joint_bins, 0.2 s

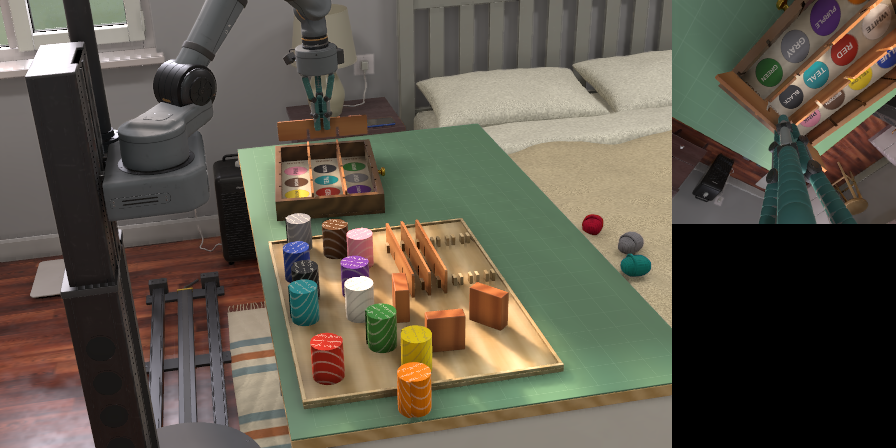R joints -62 25 35 95 -17 59 28, 456 374 116, 2 -1 -100, -11 -99 0, 10. Torso joints 799. Base. Camera 156 -1715 861, 14 89 -44, 98 -18 -5

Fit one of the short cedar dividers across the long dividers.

115 144 135 125 129 124 127 0 128 128 128 128
